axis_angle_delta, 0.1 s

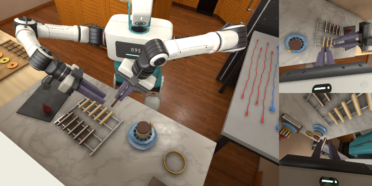R 417 -97 1061, -1 74 -68, -96 -20 -20, 27. L 419 -18 1097, 0 -45 -90, -13 -89 44, 9. Base. Camera 812 98 1618, -63 -6 -77, -15 99 5

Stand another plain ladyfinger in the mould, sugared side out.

right position: 0.1 -0.1 -0.8; rotation: -0.18 -0.67 0.72 23.1
left position: 0.1 1.8 0.1; rotation: 0.24 -0.40 -0.88 14.0; gripper: 0.7
base: 0.0 0.0 0.0
